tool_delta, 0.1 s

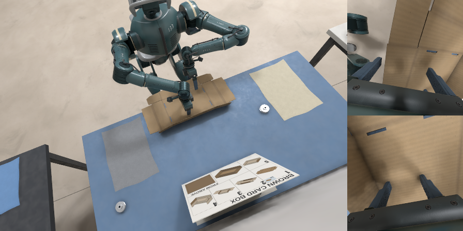R -35 981 502, 1 100 0, -36 1 93, 70. L 11 981 679, 13 93 -35, 33 -37 -87, 110. Base. Camera 1776, -10 90 42, 99 11 0

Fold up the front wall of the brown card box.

R500500514500500500500 L501501512 B500500500
